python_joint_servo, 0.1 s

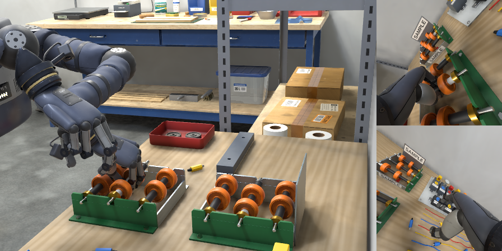R joints 106 80 -89 120 71 -81 54, 487 -374 203, 0 0 -100, 97 -24 0, 53, tips 15 13 124, 24 81 125, 6 81 125, -10 40 66, -21 39 60. L joints 82 -15 -96 81 46 -103 87, 474 -149 42, 2 28 -96, -100 2 -1, 0, tips 16 -43 122, 24 -52 126, 7 -49 124, -10 -43 56, -22 -41 51. Torso joints 623. Base. Camera 805 -1069 523, -19 92 -33, 98 18 -4
right.servo_j([1.853, 1.399, -1.556, 2.100, 1.238, -1.420, 0.945])
right.gripper.move(0.053)
right.move_thumb(0.015, 0.013, 0.124)
right.move_index(0.024, 0.081, 0.125)
right.move_middle(0.006, 0.081, 0.125)
right.move_ring(-0.010, 0.040, 0.066)
right.move_little(-0.021, 0.039, 0.060)
left.servo_j([1.440, -0.255, -1.667, 1.418, 0.807, -1.791, 1.524])
left.gripper.move(0.000)
left.move_thumb(0.016, -0.043, 0.122)
left.move_index(0.024, -0.052, 0.126)
left.move_middle(0.007, -0.049, 0.124)
left.move_ring(-0.010, -0.043, 0.056)
left.move_little(-0.022, -0.041, 0.051)
torso.move(0.623)
base.move(0.000, 0.000, 0.000)

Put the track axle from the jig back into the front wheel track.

right.servo_j([1.853, 1.400, -1.555, 2.101, 1.238, -1.419, 0.945])
right.move_thumb(0.014, 0.012, 0.124)
right.move_ring(-0.010, 0.041, 0.065)
right.move_little(-0.021, 0.039, 0.059)
left.servo_j([1.432, -0.252, -1.669, 1.420, 0.801, -1.782, 1.528])
left.move_thumb(0.017, -0.059, 0.115)
left.move_index(0.021, -0.040, 0.120)
left.move_middle(0.006, -0.042, 0.120)
left.move_ring(-0.010, -0.043, 0.055)
left.move_little(-0.021, -0.041, 0.051)
